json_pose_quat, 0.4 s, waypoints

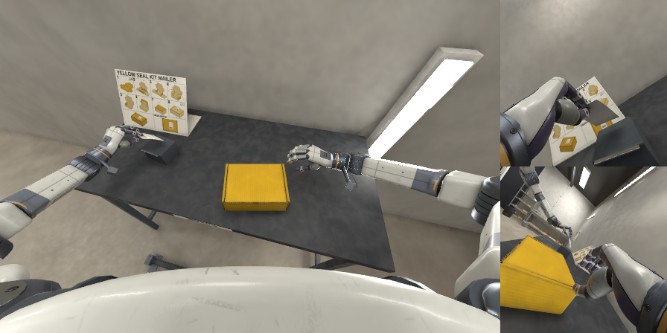R 524 -175 142, 19 69 -70, 16 68 72, 41, tips 15 19 125, 21 75 126, 4 75 125, -12 76 122, -27 78 109. L 652 476 181, 76 -31 -57, -53 23 -82, 0, tips 15 -41 124, 20 -51 126, 4 -53 126, -13 -48 121, -27 -49 109. Base. Head 0 54. Camera 122 0 677, 59 0 -81, 0 -100 0
{"right": {"position": [0.524, -0.175, 0.142], "rotation": [0.057, 0.114, 0.914, 0.386], "gripper": 0.041, "thumb": [0.015, 0.019, 0.125], "index": [0.021, 0.075, 0.126], "middle": [0.004, 0.075, 0.125], "ring": [-0.012, 0.076, 0.122], "little": [-0.027, 0.078, 0.109]}, "left": {"position": [0.652, 0.476, 0.181], "rotation": [0.259, -0.490, 0.740, -0.383], "gripper": 0.000, "thumb": [0.015, -0.041, 0.124], "index": [0.020, -0.051, 0.126], "middle": [0.004, -0.053, 0.126], "ring": [-0.013, -0.048, 0.121], "little": [-0.027, -0.049, 0.109]}, "base": [0.000, 0.000, 0.000], "head": [0.001, 0.938]}

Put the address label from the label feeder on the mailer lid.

{"right": {"position": [0.525, -0.175, 0.142], "rotation": [0.056, 0.114, 0.914, 0.386], "middle": [0.004, 0.076, 0.125], "ring": [-0.012, 0.076, 0.121]}, "left": {"position": [0.636, 0.459, 0.190], "rotation": [0.264, -0.497, 0.731, -0.386], "thumb": [0.016, -0.053, 0.119], "index": [0.020, -0.041, 0.122], "middle": [0.005, -0.049, 0.124]}, "head": [0.003, 0.937]}
